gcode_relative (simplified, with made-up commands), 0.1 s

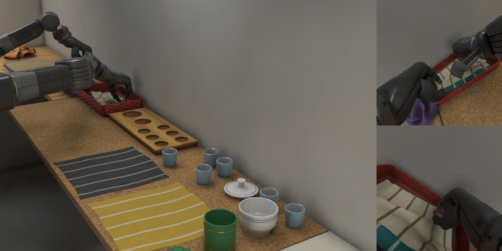R 749 56 37, 26 7 -96, 95 -21 24, 10, tips 15 29 124, 15 65 125, 7 43 74, -10 40 66, -21 39 59. L 678 201 133, -4 -10 -99, -93 37 0, 4, tips 15 -33 124, 16 -60 125, 6 -44 75, -10 -40 66, -21 -39 60. Base. Camera -380 -1375 602, 68 65 -35, 69 -72 0

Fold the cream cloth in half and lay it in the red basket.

T1 G91 G1 X-1.2 Y-0.8 Z6.0 A0.0 B0.0 C0.0 S8.4
T1 M100 (thumb) -0.5 -1.5 0.5
T1 M100 (index) -0.3 2.0 0.4
T1 M100 (middle) -0.9 0.1 0.0
T1 M100 (ring) -0.5 -0.3 1.0
